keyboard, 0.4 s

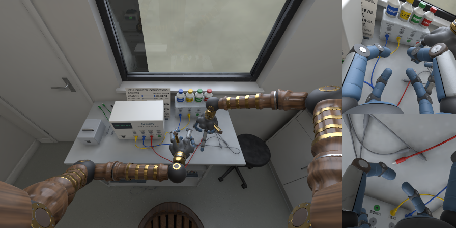R 232 826 520, 0 100 0, -97 0 25, 25, tips 0 -22 163, 144 0 159, 0 22 163, -146 0 158. L 80 722 438, 19 37 91, 46 -85 25, 57, tips 0 38 179, 38 0 179, 0 -38 179, -38 0 179. Base. Head 0 50. Camera 1743, 0 77 64, 100 0 0

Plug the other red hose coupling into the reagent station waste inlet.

R> d10 f67 w3 e6 L> x1
